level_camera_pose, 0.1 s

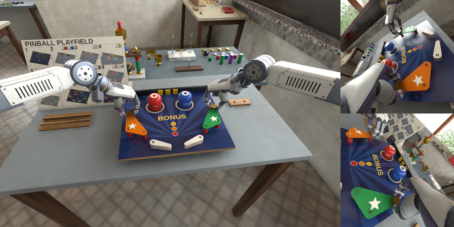R 172 441 502, 0 100 0, -75 0 66, 16, tips 13 30 123, 24 61 125, 6 61 126, -10 43 56, -22 42 51. L -157 439 462, 0 100 0, -87 0 -50, 16, tips 16 -31 124, 24 -63 125, 7 -62 125, -10 -43 56, -22 -42 51. Base. Head -7 44. Camera 1330, 0 69 72, 100 0 0
R543610376500600500425500566016t500500500i500500500m500500500r500500500l500500500 L461610365500600500413500450016t500500500i500500500m500500500r500500500l500500500 B500500500 E500500

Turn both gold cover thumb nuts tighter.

R543610375500600500433500574001t512527489i498489496m499484492l501499501 L461610365500600499409500459001t500471488i498513495m499513494 E499500
